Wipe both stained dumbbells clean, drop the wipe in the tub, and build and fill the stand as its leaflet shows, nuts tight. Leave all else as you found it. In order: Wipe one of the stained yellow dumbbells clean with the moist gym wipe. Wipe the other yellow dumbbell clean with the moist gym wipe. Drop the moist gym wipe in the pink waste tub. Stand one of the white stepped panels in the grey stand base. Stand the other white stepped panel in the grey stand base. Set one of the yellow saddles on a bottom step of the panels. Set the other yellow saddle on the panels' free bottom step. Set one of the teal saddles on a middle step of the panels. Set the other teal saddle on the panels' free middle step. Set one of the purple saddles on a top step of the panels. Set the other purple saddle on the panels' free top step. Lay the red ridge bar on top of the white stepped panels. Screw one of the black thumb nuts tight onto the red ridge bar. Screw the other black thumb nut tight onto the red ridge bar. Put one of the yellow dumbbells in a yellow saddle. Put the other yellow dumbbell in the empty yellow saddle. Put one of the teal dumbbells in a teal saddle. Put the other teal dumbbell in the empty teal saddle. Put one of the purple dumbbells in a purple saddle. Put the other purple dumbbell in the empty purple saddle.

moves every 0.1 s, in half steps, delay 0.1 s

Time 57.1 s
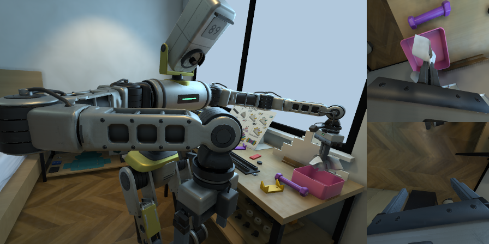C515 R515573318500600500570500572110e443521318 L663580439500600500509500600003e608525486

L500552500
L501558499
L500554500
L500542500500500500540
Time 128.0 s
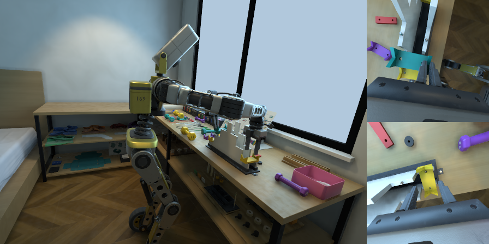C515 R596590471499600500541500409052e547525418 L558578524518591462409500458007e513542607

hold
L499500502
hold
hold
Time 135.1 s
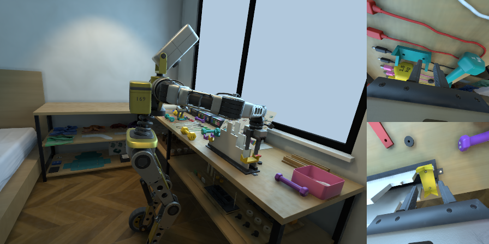C515 R596590470499600500541500409052e547525418 L496609711479591536414500449029e463535640

L496516507
hold
hold
L502500501500500500471
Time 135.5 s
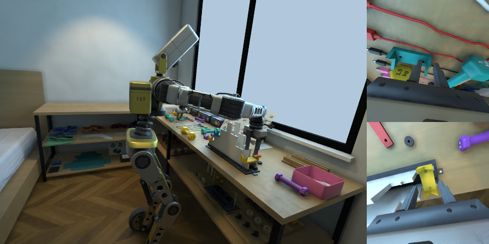C515 R595590470499600500541500409052e547525418 L496612713479591536414500449029e466538639

hold
hold
hold
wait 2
R500484500 L500480500
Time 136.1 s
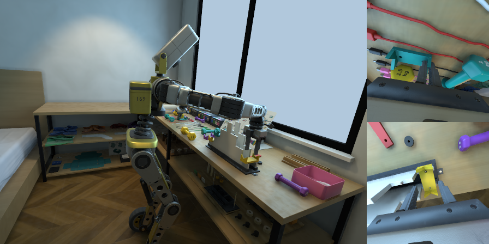C515 R596590470499600500541500409052e547525418 L496612713479591536414500449007e466538638

R500470500 L500458500
R500464500 L498434499
R500466500 L501418498
R500478500 L505422489500498500500
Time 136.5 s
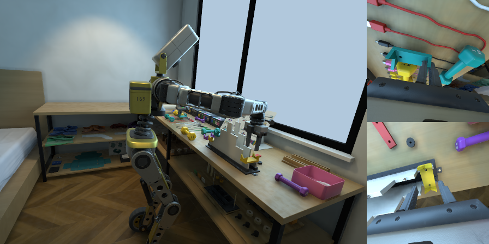C515 R596584470500600500541500409052e547523418 L496601713479591537414500450007e462533640

L512438474500496500500
L524456455500494500500
L533468437500492500500
L540472420499490502500
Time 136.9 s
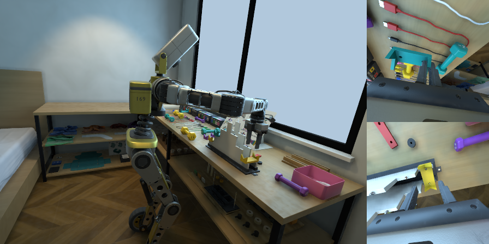C515 R595582470499600500541500409052e547523417 L500588705478591536415501447007e456528641

L545472411499490502500
L548474408500490500500
L548474408498490499500
L549472406498488499500
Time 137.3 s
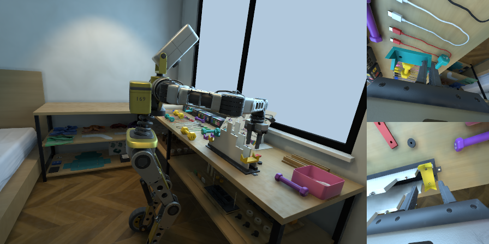C515 R596582470499600500541500409052e547523418 L510582685475590535420501440007e456526641

L549472406500488500500
L549474406500490500500e540494497
L548474408498490499500e547496495
L548472410498488499500
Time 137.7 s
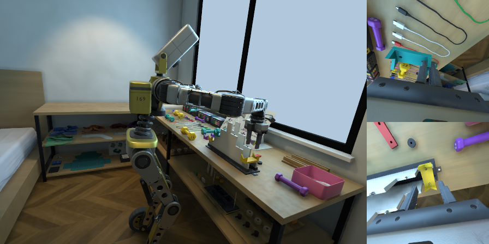C515 R596582470499600500541500409052e547523418 L520576665472590532425501434007e462526641

L548472408500488500500e555496489
L548472408499490502500e560480487
L548472408499490502500e563470483
Re500504500 L548472408498488499500e565462480
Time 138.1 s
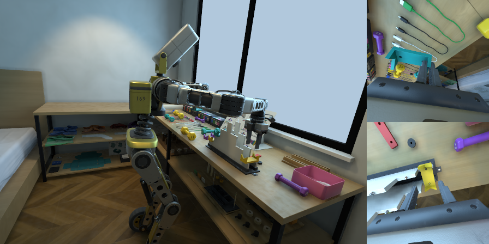C515 R596582470499600500541500409052e547522418 L531570644469590530431500428007e475524639

Re500504500 L548472408498488499500e564456473
Re500492500 L546472407500488500500e564450467
L548474408500490500500e566450459
L548472408500490500500e564448452
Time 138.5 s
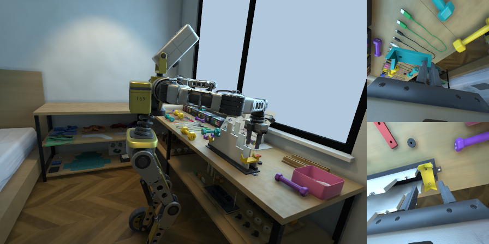C515 R596582470499600500541500409052e547522418 L542563623467590527437500422007e489515633

L548472408500488500500e563446444
L548472408499488498500e561446437
L548472408499490498500e557448429
L546472407500490500500e554448418
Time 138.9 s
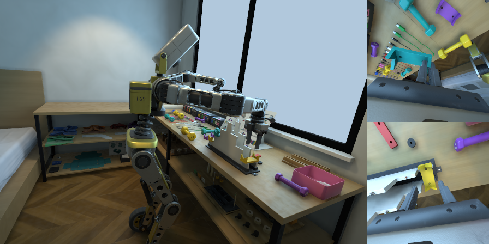C515 R596582470499600500541500409052e547522418 L552557603465591524444500417007e504503620

L548472408500490500500e551462413
L548470408500490500500e548484414
L548472410500490500500
L545476413500490500500
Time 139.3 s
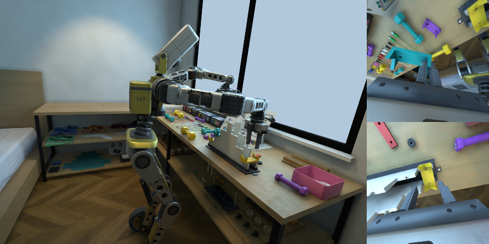C515 R596582470499600500541500409052e547522418 L563551582463590521451500413007e516495601

L541476418500490500500
L532480434501492498500
L523488457501494498500
L513494479
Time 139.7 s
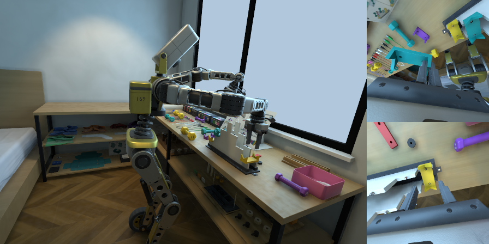C515 R596582470499600500541500409052e547522418 L571546566462591519457501410007e524498582

hold
hold
hold
hold
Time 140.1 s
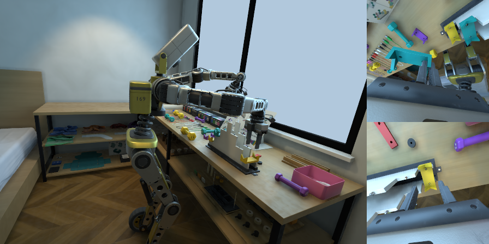C515 R596582470499600500541500409052e547522418 L572545564462591518458501409007e525499578

hold
B500500494
B500500483
B500500470
B500500459
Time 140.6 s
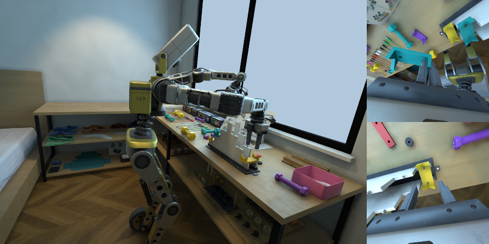C515 R595582467499600500539500408052e545522416 L573546562462591519456500410007e526499576

R499500498 L500500498 B500500449
R498500498 L500500498 B500500441
L500500498500502500500 B500500434
R500500498 L500498498 B500500429
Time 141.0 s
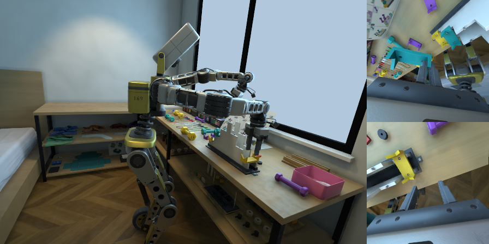C515 R586582447499600500525500403052e529522403 L580546544466591524443500418007e536499565

B500500426
B500500425
L500500500 B500500426
B500500429
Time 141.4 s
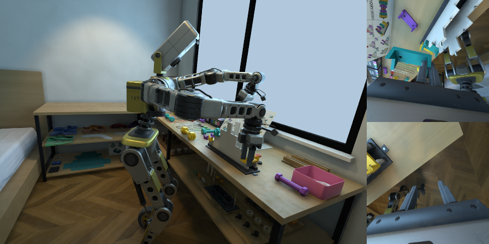C515 R569582419499600500502500400052e503522390 L584545515472591532425500434007e546499546

B500500435
B500500442
B500500450
R501500502 L501500502 B500500460
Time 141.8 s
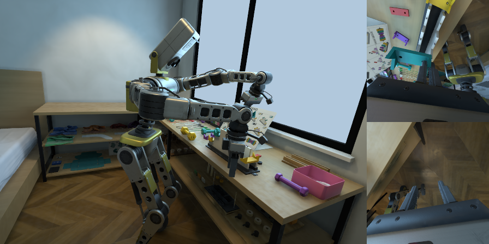C515 R548582399500600500482500402052e478522383 L583545489479591537413500450007e551499527

B500500471
B500500483
R503500503 L502500504500498500500
hold
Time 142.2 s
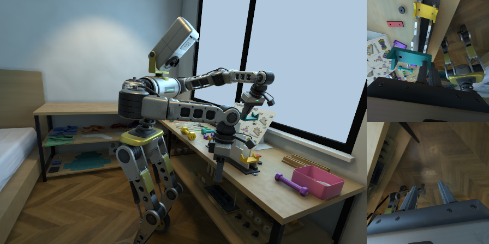C515 R537582391500600500473500404052e466522382 L580545477483591539409500459007e553499518

hold
hold
L500516500
L500534500
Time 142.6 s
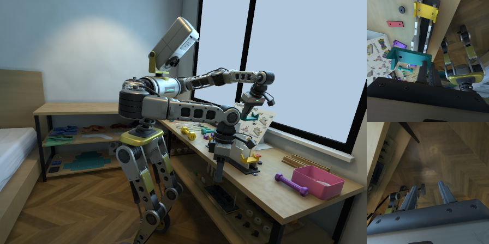C515 R537582391499600500473500404052e466522382 L580545478483591538409500458007e553499519

L501556502
L500574500
L500588500
L500592500
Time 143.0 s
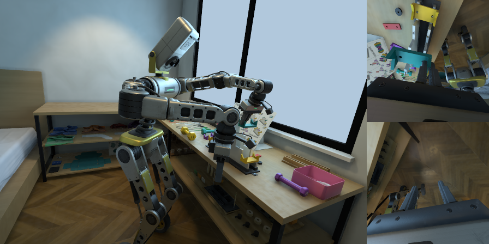C515 R537582391499600500473500404052e466522382 L580557478482591539409500458007e555504520

L500586500
L500574500
L502554499
L500536500
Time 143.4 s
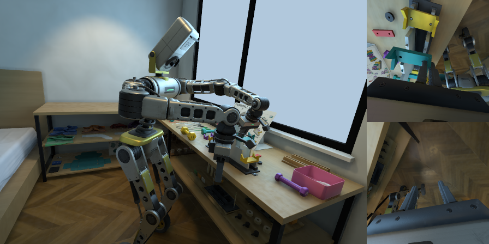C515 R537582391499600500473500404052e466522382 L580576478482590539409500458007e557513520

L500518500
hold
L500500500
hold
hold
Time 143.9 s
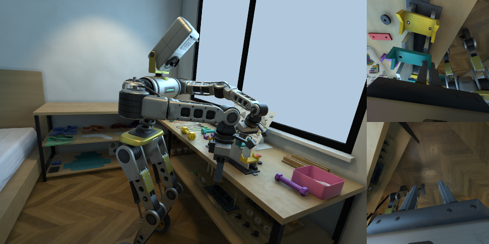C515 R537582391499600500473500404052e466522382 L580581478483591539409500458007e557516519

L500504500500498500500
L500508500
L500512500499498503500
L500512500
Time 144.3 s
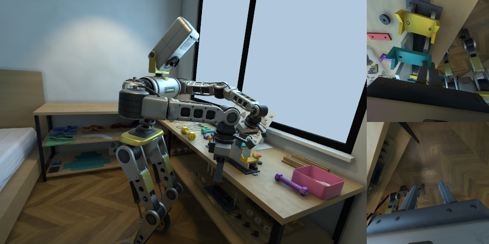C515 R537582391499600500473500404052e466522382 L580583478482591538410500457007e557517519

L500510500500500500500
L500508500
L500506500
hold
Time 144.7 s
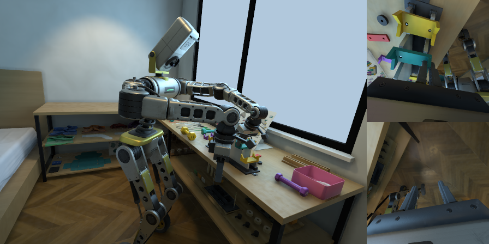C515 R537582391499600500473500404052e466522382 L580585478481591538410500457007e557518519

hold
L500500500500500500513
hold
hold
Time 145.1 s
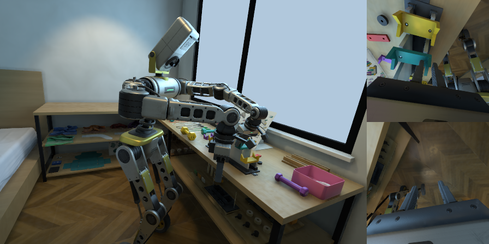C515 R537582391499600500473500404052e466522382 L580585478482591538410500457020e557518519

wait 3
L500482500
L500462500
L504448505498498501500
L513444510497494499500
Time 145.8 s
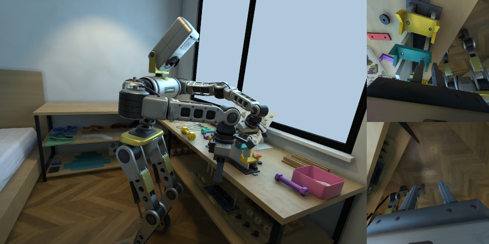C515 R537582391499600500473500404052e466522382 L580581478482591538410500457020e557516519

L525454517497486497500
L538470527494480496512
L550482539491472495500
L554488548490468493520
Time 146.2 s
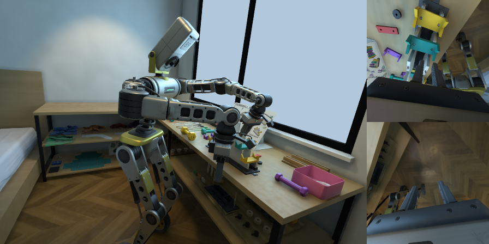C515 R537582391499600500473500404052e466522382 L586571482480592533414500448031e559511525

L551492552492466492500
L547496553492466492513
L544504555492466491500
L537514558492466491505e513490569
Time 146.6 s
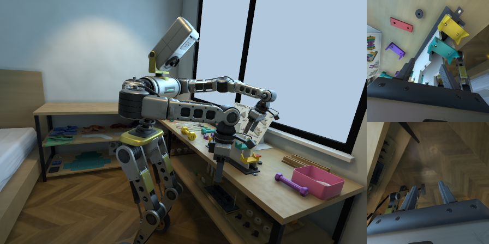C515 R537582391499600500473500404052e466522382 L597569493478595521430500428064e563509537

L529526561493464490500
L524536564493464490500
L520542565493466490500
L516548567495466489500
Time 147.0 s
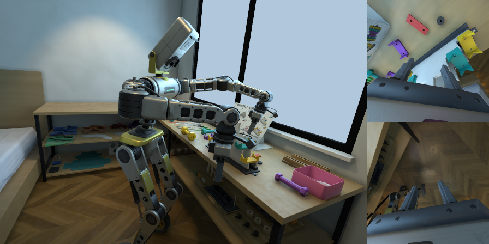C515 R537582391499600500473500404052e466522382 L604574507481598510453500412069e566508553

L510552568497466488500
L507552571497466488500
L502552574497466488500
L495552574499466487500
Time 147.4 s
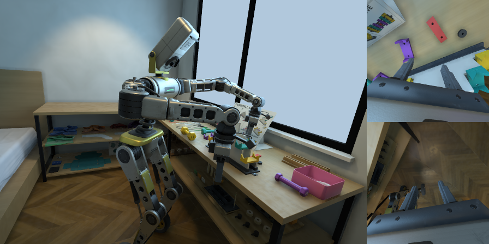C515 R537582391499600500473500404052e466522382 L607585522488599503477500403069e565511570

L491552574499468487500
L489548568500470489500
L489538555501476493500e482518547
L493526538499484494500
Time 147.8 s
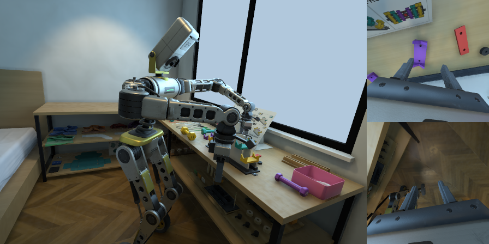C515 R537582391499600500473500404052e466522382 L605597538497600500502500400069e560514586

L495512519500492496500
hold
hold
hold
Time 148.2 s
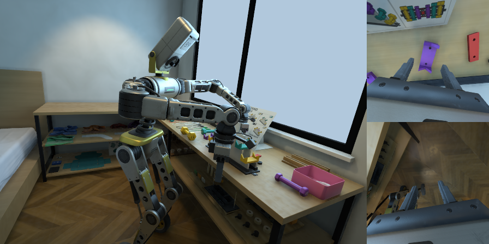C515 R537582391499600500473500404052e466522382 L604600544500600500510500401069e558515591

L503516501
L503534501501500502500
L502552499
L502560499
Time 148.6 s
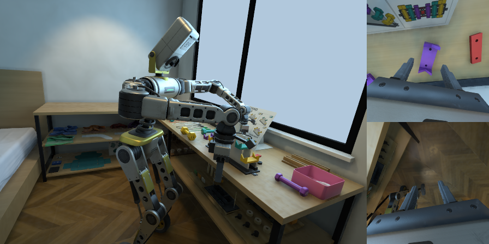C515 R537582391499600500473500404052e466522382 L604604544500600500510500401069e559517589

L500550500
L500534500
L500518500
hold
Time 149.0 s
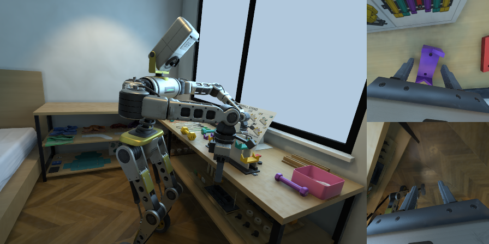C515 R537582391499600500473500404052e466522382 L604615544499600500510500401069e560522586

hold
L500500500500500500460
L500500500500500500460
L500500500500500500460
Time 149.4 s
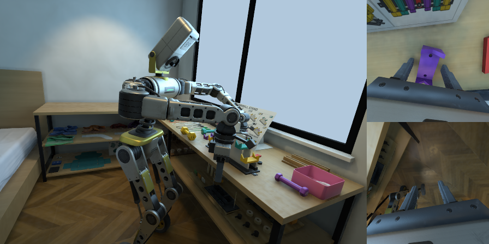C515 R537582391499600500473500404052e466522382 L604616544500600500510500401061e560523586

L500500500500500500490
L500500500500500500490
L500500500500500500490
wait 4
L500480500
L500458500
